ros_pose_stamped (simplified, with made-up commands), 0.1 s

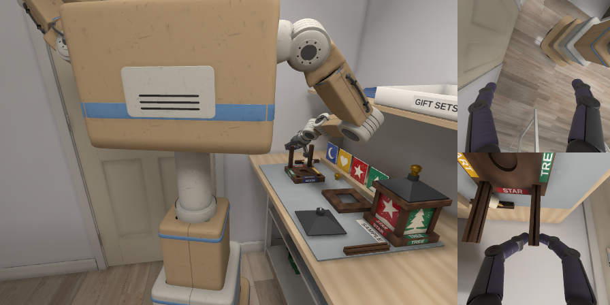R 542 -344 145, 75 21 -62, -28 96 -1, 12, tips 0 -15 146, 0 14 146. L 274 331 408, -1 0 -100, -72 -70 1, 126, tips 0 75 146, 0 -74 147. Base. Camera -571 -188 543, 92 14 -36, 14 -99 -1
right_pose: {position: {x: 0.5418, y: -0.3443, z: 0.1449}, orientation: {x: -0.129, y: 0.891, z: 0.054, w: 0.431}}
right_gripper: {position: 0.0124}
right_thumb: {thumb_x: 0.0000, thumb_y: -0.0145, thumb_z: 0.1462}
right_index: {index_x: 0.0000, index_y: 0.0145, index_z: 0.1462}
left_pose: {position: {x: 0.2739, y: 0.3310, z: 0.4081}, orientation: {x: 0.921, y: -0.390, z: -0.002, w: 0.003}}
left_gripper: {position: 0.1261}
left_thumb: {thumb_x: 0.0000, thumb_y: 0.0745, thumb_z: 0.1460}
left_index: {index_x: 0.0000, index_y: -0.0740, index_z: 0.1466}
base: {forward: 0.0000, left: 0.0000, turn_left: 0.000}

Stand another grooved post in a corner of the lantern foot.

right_pose: {position: {x: 0.5420, y: -0.3443, z: 0.1448}, orientation: {x: -0.129, y: 0.891, z: 0.054, w: 0.431}}
right_gripper: {position: 0.0167}
right_thumb: {thumb_x: 0.0000, thumb_y: -0.0175, thumb_z: 0.1462}
right_index: {index_x: 0.0000, index_y: 0.0175, index_z: 0.1462}
left_pose: {position: {x: 0.2739, y: 0.3311, z: 0.4080}, orientation: {x: 0.921, y: -0.390, z: -0.003, w: 0.003}}
base: {forward: -0.0001, left: -0.0001, turn_left: 0.000}
